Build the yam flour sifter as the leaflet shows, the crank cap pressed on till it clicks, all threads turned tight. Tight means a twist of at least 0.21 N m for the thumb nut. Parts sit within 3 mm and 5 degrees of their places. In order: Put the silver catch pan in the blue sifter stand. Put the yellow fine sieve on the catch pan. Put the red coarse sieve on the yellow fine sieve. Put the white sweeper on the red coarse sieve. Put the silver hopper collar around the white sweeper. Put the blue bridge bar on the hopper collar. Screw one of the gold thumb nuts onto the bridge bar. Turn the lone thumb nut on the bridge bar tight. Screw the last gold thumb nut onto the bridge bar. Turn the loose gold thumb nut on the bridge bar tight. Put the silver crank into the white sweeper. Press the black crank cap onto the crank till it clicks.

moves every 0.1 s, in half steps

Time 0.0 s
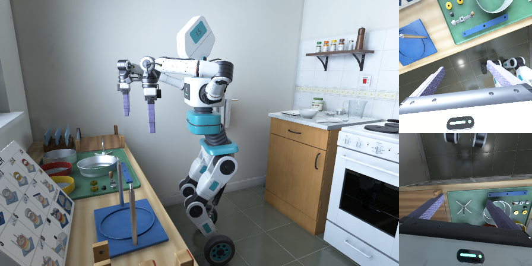C514 R396556594500600500523500403128e423499663 L449557504500600500477500597128e524497503

hold
R500494500 L500494500
R500480500e500482500 L500480500e500482500
R500464500e500464500 L500464500e500464500
R500454500e502454499 L500452500e500454500
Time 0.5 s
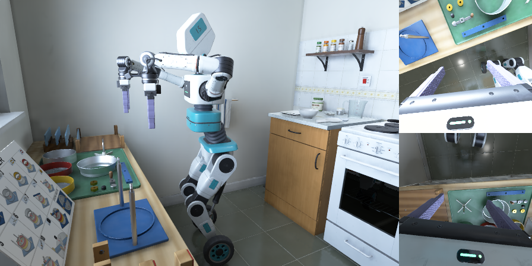C514 R396550594500600500523500403128e423495663 L449551504500600500477500597128e524493503

R500450500e502454499 L500450500e499454503
R500454500e502458499 L500454500e500456500
R500464500e498462501 L500464500e502462499
R500478500e497470502 L500480500e501472497
hold
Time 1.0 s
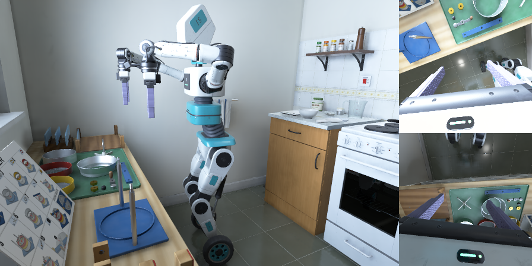C514 R396540594500600500523500403128e423484663 L449541504500600500477500597128e524482503

hold
R500502500
hold
hold
B503500504
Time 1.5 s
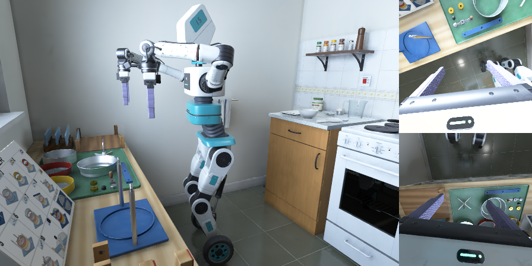C514 R396541594500600500523500403128e423484663 L449542504500600500477500597128e524482503

B513500516
B526501533
L498502497 B538502548
R497502495 B547502559
B551503565
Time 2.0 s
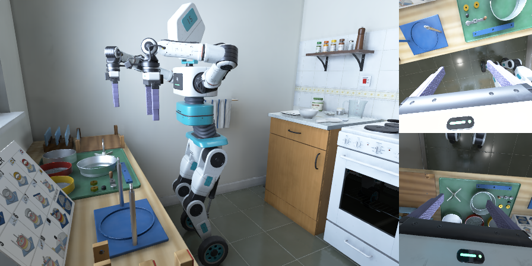C514 R388540569500600500538500408128e405484646 L454541489500600500461500592128e528482501

R502500499 L502500499 B552503566
B548503561
R502500499 B540502552
B529501538
R502498503 L502498503 B516501522
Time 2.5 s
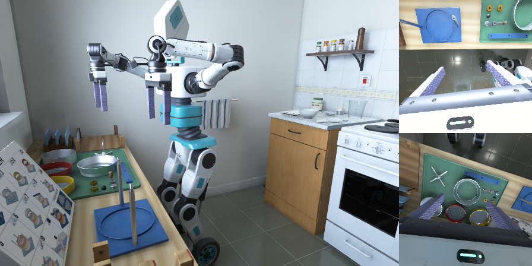C514 R382541539500600500555500416128e384484614 L463542473500600500445500584128e534482498

R500498504 L499498503
L498498504
R499498503
hold
hold
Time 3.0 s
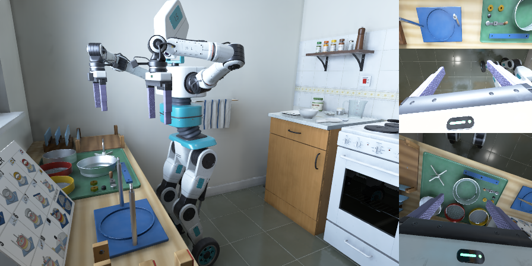C514 R382540538500600500556500417128e383484613 L463541473500600500444500583128e534482498

hold
hold
R485516507500514500460 L511504503500492500500
R469534514500532500460 L524510504500484500500
R452554525500552500460 L537514507500474500500
R443562530500562500500 L546518509500468500500
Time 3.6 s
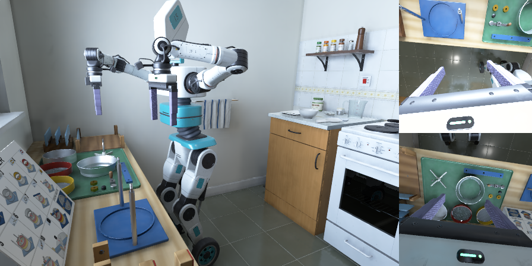C514 R376547541500600500536500407109e378487616 L468543474500600500435500576128e538488498

R454552524500550500460 L536516508500474500500
R469532514500532500460 L523510507502484499500
R479524511500524500460 L519508507501488497500
R479522511500522500460 L518508506501488497500
R479524511500522500471 L511504507499490498500e504522500
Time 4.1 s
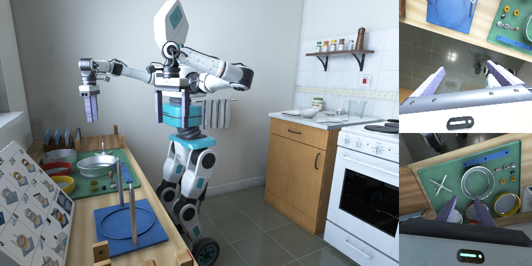C514 R368557545500600500504500400054e373491621 L475546476500600500423500564128e543504497

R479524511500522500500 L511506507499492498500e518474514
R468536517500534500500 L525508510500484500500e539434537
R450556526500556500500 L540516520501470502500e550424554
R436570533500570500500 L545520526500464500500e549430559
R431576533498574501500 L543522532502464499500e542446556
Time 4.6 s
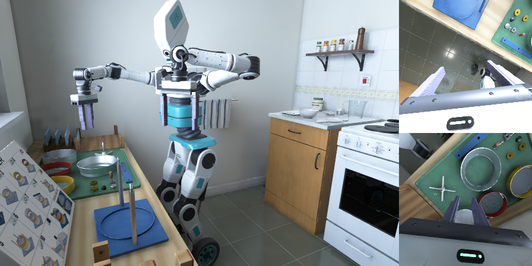C514 R356570551500600500461500408036e369497625 L483550480500600499411500546128e552490507

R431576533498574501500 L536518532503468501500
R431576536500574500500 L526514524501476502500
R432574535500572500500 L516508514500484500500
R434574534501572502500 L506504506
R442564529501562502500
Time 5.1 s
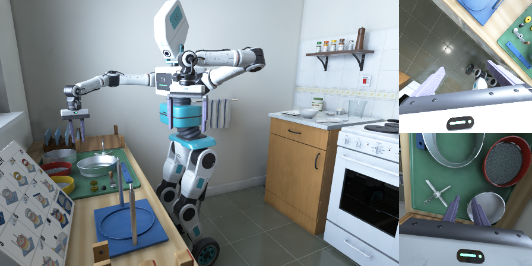C514 R337591561501600500411501455036e366509629 L489553485500600500404500527128e558484516

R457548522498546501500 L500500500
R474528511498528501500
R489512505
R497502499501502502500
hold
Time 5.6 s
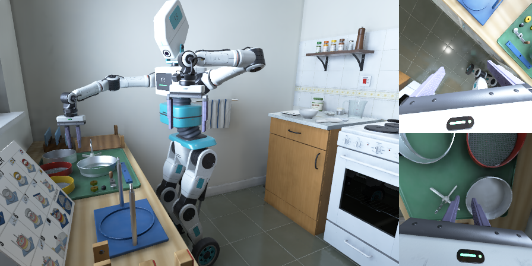C514 R331598564500600500402500478036e366513628 L489553485500600500404500527128e558484516

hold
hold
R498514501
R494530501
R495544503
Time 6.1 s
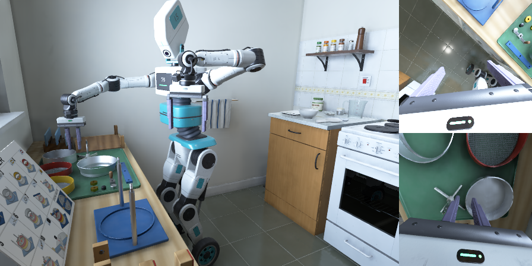C514 R330601564500600500403500478036e366515627 L489553485500600500404500527128e558484516

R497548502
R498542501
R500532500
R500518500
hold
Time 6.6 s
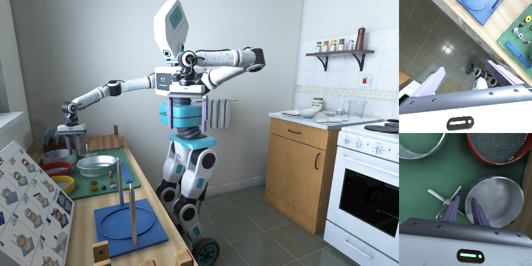C514 R330611565500600500403500478036e368521625 L489553485500600500404500527128e558484516

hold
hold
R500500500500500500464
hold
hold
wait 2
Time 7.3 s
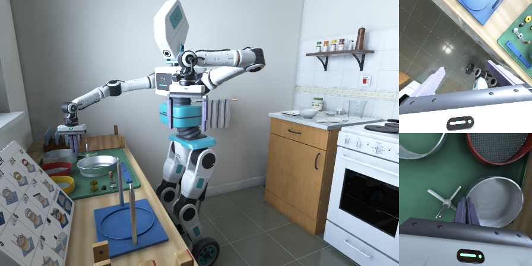C514 R330611565500600500403500478004e368521625 L489553485500600500404500527128e558484516

hold
R500490500
R502470499
R507446500
R518428503
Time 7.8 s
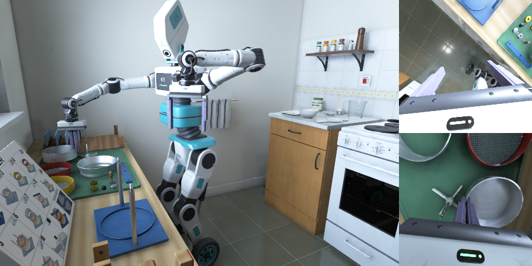C514 R331603565500600500403500478004e367517627 L489553485500600500404500527128e558484516

R537422503e480434536 Le500500500
R562424502
R579428505500498500500
R586432506
R588434505501498497500
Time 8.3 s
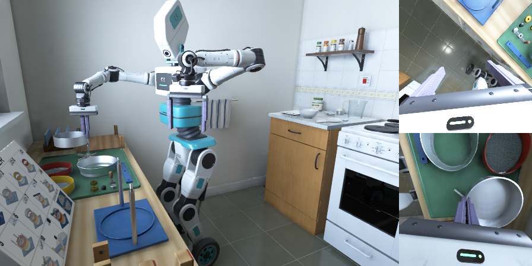C514 R348585566499600500403499477004e363500638 L489553485500600500404500527128e558484516

R588434505
R588432505
R588434505
R588434505500498500500
R588434505
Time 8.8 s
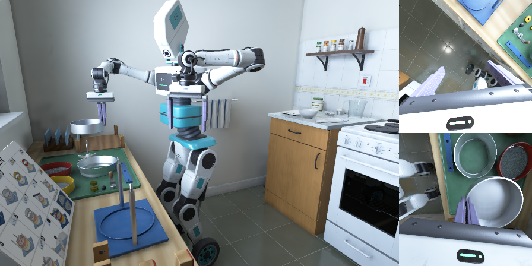C514 R374565567499600500403499475004e364488641 L489553485500600500404500527128e558484516

R586436503502498499500e518454496
R582440503e521456492
R568460503e516468492
R547492504499498498500
R526510500
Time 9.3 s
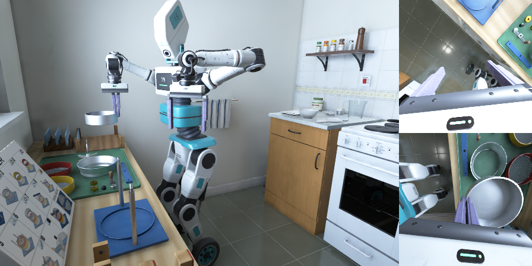C514 R391555568500600500403500474004e368479639 L489553485500600500404500527128e558484516

hold
R502502499
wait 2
B500500501
R500500500501500502500 B500500506
B500500514
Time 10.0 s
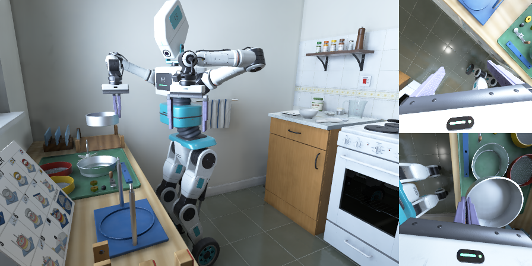C514 R392557568501600500404501474004e368480638 L490553485500600500404500527128e558484516

R500498500 B500500522
L503500501 B500500529
B500500535
R502500499 B500500542
B500500548
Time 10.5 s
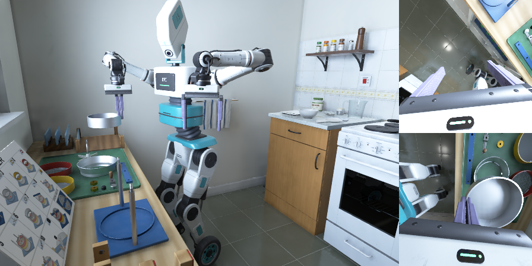C514 R399556558500600501407500462004e367479625 L506553488500600500401500515128e570483527

L502500499 B500500554
B500500560
B500500565
R502498499 B500500569
L501500502 B500500572
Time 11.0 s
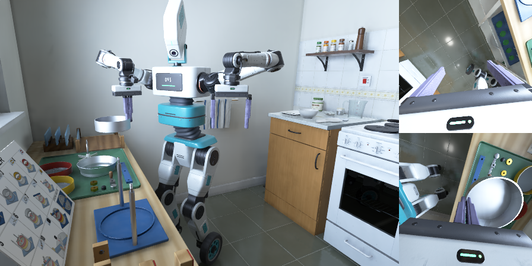C514 R416556541500600501419500442004e369480598 L536553497500600500400500492128e589483551

B500500576
B500500579
B500500581
B500500582
B500500583
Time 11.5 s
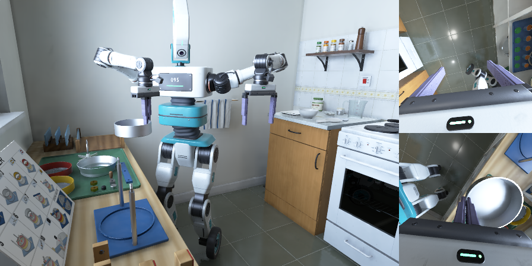C514 R443556526500600501440500420004e381479567 L570553520500600500407500463128e605483587

B500500583
B500500583
B500500582
B500500580
B500500577
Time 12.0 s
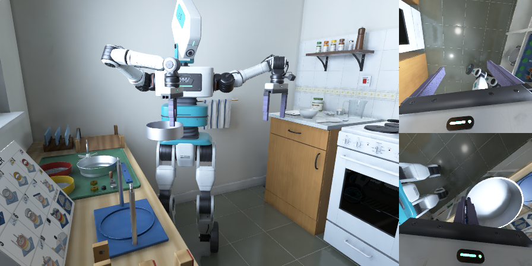C514 R474556519499600501467500405004e402479539 L597553553500600499423499436128e609483628

B500500574
B500500571
B500500566
B500500561
R499500498 L500500500 B500500556
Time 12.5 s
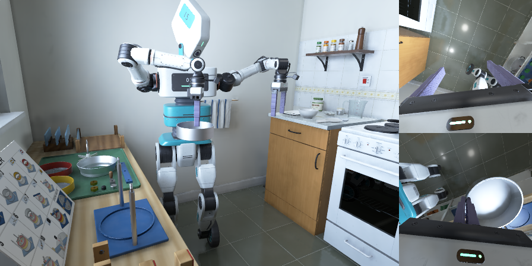C514 R500556521499600500493500400004e426479522 L610553586500600499443499418128e603483661

R499500498499500498500 B500500551
B500500545
L499500498 B500500538
B500500531
B500500524
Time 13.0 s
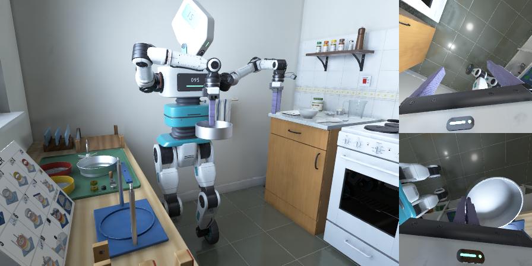C514 R516556526500600500509500400004e442480514 L614553607500600499457500410128e595483680

B500500517
R497498499 L499500498 B500500510
B501500503
B506500500
B513500499
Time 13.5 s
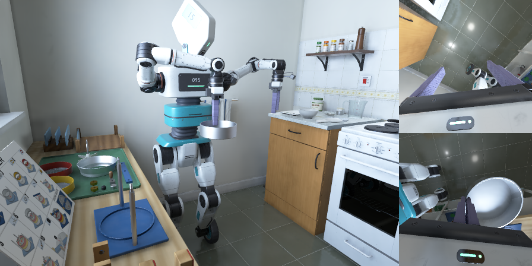C514 R519556526500600500513500401004e446479512 L614553611500600499460500408128e594483683

B522500500
B530500500
B537500500
B543500500
L502500499 B549500500
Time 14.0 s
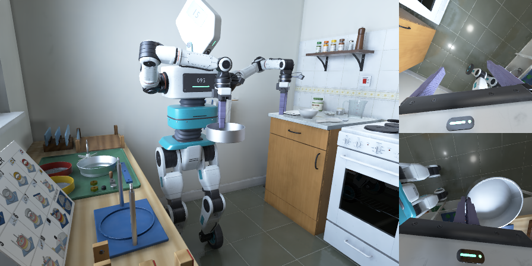C514 R527556511500600500512500401004e453479497 L622553596500600500460500408128e601483668

B554500500
B559500500
B564500500
B567500500
B569500500
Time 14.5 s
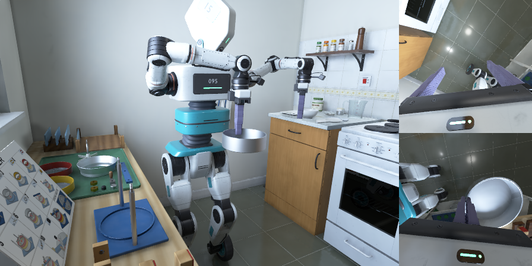C514 R541556481500600500512500401004e468479467 L637553566500600500460500408128e616484638

B570500500
B570500500
B570500499
B569500499
B567500500
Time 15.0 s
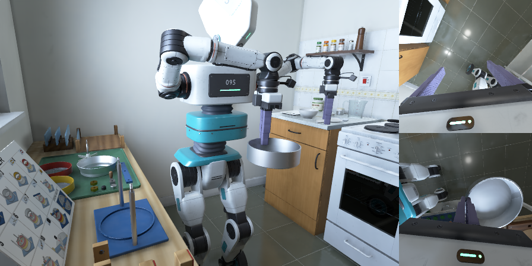C514 R558556446500600500512500401004e485480433 L654553531500600500460500409128e633484603

B563500500
B559500500
B555500500
B550500500
B544500500
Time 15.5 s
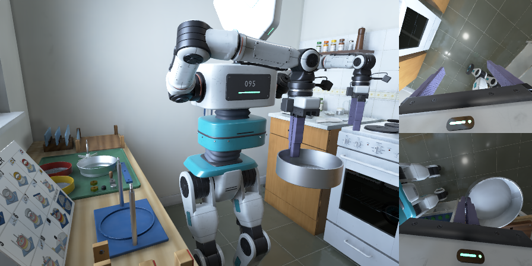C514 R572556418500600500512500401004e499480404 L668553502500600500460500409128e647484575

B537500500
B529500500
B522500500
B514500500
B506500500
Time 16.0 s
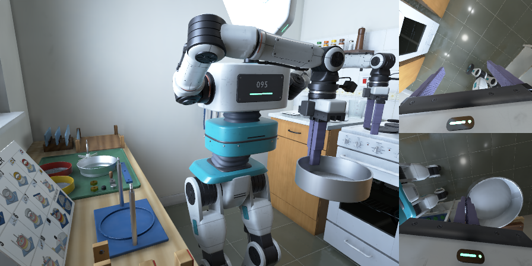C514 R578556405500600500512500401004e505480391 L674553489500600500460500409128e653484561

B501500497
B500500490
B500500481
B500500473
R499500498 L499500498 B500500465
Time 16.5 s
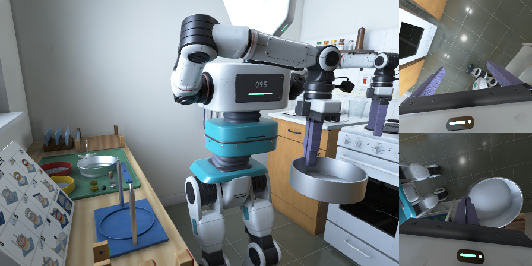C514 R574556402500600500507500400004e500479392 L674553482500600500455500411128e657484555

L499500498 B501500458
B501500451
R499500498 B500500444
B500500438
B500500433
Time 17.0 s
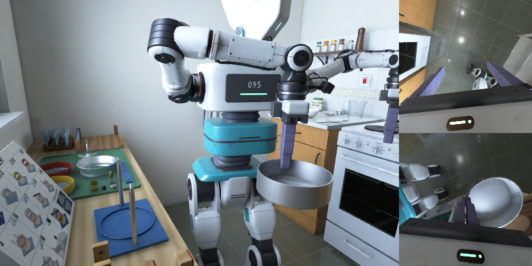C514 R554556397500600500488500401004e480480402 L668553456500600500438500421128e666484531

L499500498 B500500429
B500500425
R498498501 B500500422
B500500420
B500500418
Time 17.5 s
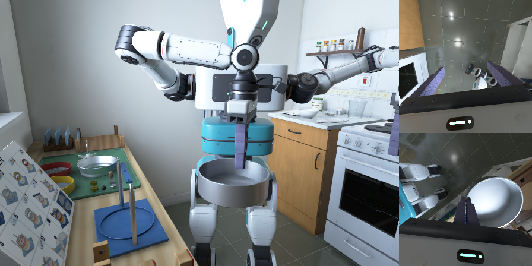C514 R525556397500600500460500408004e455480423 L650553421500600500419500442128e670484493

B500500418
B500500418
B500500419
B500500421
B500500425
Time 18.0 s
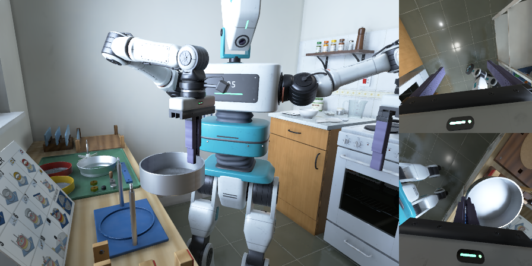C514 R495556406500600500434500425004e436480453 L621553390500600500405500470128e662484453

B500500429
B500500433
B500500438
B500500443
B500500450
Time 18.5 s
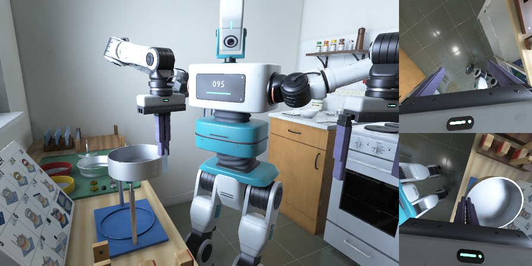C514 R473556420500600500417500444004e428480479 L592553373500600500400500494128e648484424

R502500499 B500500457
L503500501 B500500465
B500500473
B500500481
B500500489
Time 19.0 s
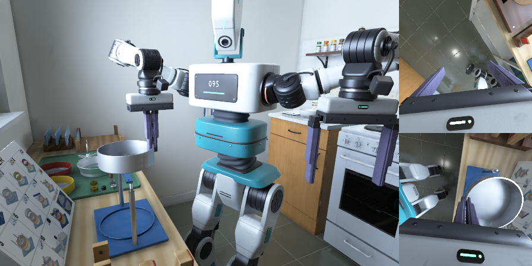C514 R465556429500600500411500454004e427480493 L577553368500600500400500507128e638484412

R502498499 L502500499
hold
hold
hold
R492510503
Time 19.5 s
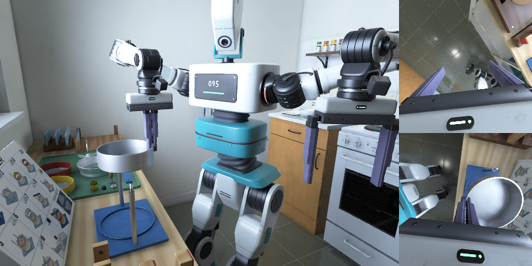C514 R464556429500600500411500455004e427480494 L576553367500600500400500507128e637484411

R486524504500502500500
R488552503
R494578501
R498594501
R497596499
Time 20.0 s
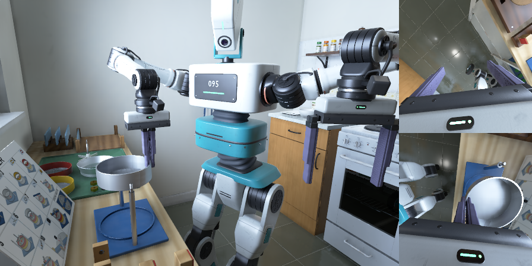C514 R462573430501600501410501456004e424488492 L576553367500600500400500507128e637484411

R498598501
R500594500e500542481
R500584500e505534481
R499570498e502534487
R500556500498502501500
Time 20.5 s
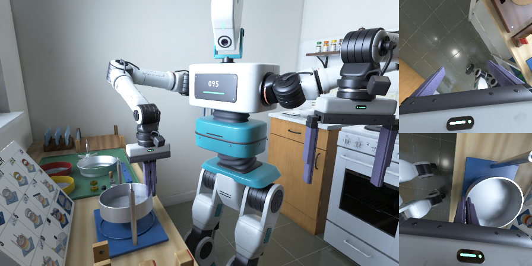C514 R462595430501600501410501456004e424499487 L576553367500600500400500507128e637484411

R498540501
R500520500
R500506500
R500500500
hold
R500500500
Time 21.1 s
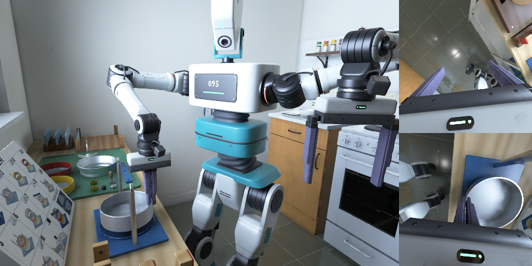C514 R462603430500600500410500456004e424503486 L576553367500600500400500507128e637484411

R499508498501500502500
R497516499502500503500
R498518501
R500516500
R502514499
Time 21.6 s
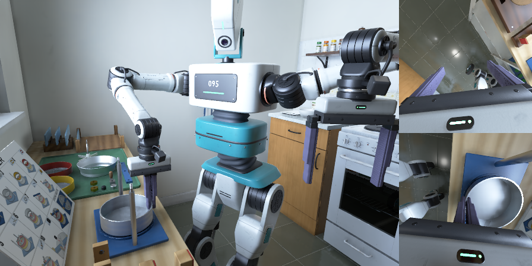C514 R462606430499600501410500456004e425505485 L576553367500600500400500507128e637484411

R500512500
R500508500
hold
hold
R500502500500500500532
hold
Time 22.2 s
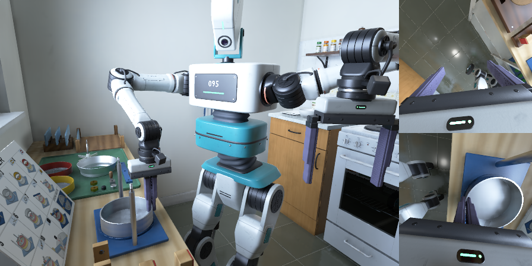C514 R462608430499600500410500457004e425506485 L576553367500600500400500507128e637484411

hold
hold
hold
hold
hold
hold
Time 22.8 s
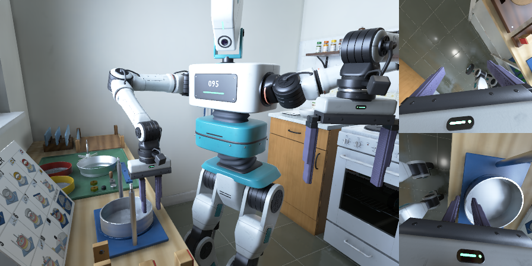C514 R462608430499600501410500456036e425506485 L576553367500600500400500507128e637484411

hold
hold
R500488500
R500466500
R493452500
R481446500
